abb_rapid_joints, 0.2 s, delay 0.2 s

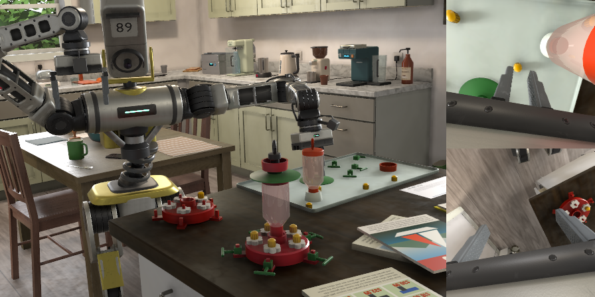R joints 154 45 -108 111 -40 102 -117, 291 -178 305, 0 0 -100, 0 100 0, 110. L joints 119 83 -118 106 -91 80 27, 417 432 57, 20 1 -98, 10 -100 1, 25. Torso joints 407. Base. Camera 1742 -346 486, -91 34 -22, 36 93 -5
T_ROB_R: MoveAbsJ [153.6,45.5,-108.5,110.6,-39.8,102.2,-116.6], vmax, fine, tool0;
T_ROB_R: g_MoveTo 110.0;
T_ROB_L: MoveAbsJ [119.5,83.3,-117.9,105.5,-91.4,80.0,27.4], vmax, fine, tool0;
T_ROB_L: g_MoveTo 25.0;
Set_torso [407.0];
Set_base [0.0,0.0,0.0];

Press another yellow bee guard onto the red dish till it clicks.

T_ROB_L: MoveAbsJ [117.6,83.9,-118.6,105.5,-93.0,77.3,29.5], vmax, fine, tool0;
